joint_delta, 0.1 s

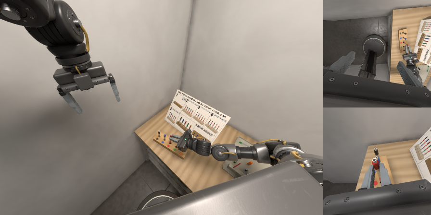R joints 21 52 -76 112 15 -16 42, 455 -176 130, 68 60 -42, 66 -75 0, 15. L joints 138 18 -110 110 -68 46 -163, 431 119 543, -8 -2 -100, 25 -97 0, 110. Torso joints 895. Base. Camera 128 -20 792, 67 -17 -72, -24 -97 0

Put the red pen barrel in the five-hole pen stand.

R498498500494501504498494
